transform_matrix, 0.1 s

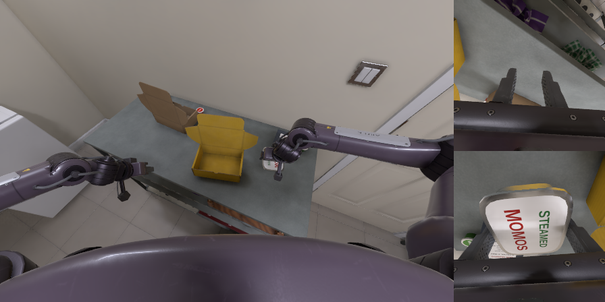R 489 -217 120, 40 -7 -91, 17 99 0, 95. L 434 340 130, 48 -8 -87, -8 99 -13, 36. Base. Head -1 55. Camera 125 -2 708, 57 -1 -82, -1 -100 0
right matrix: -0.899 0.168 0.404 0.489 0.153 0.986 -0.070 -0.217 -0.410 -0.002 -0.912 0.120; gripper: 0.095
left matrix: -0.874 -0.080 0.480 0.434 -0.134 0.988 -0.079 0.340 -0.468 -0.133 -0.874 0.130; gripper: 0.036
base: 0.000 0.000 0.000
head: -0.015 0.958

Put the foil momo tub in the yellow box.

right matrix: -0.901 0.167 0.399 0.489 0.152 0.986 -0.070 -0.165 -0.406 -0.002 -0.914 0.120; gripper: 0.092
left matrix: -0.875 -0.081 0.478 0.436 -0.134 0.988 -0.078 0.341 -0.466 -0.132 -0.875 0.129
head: -0.013 0.959
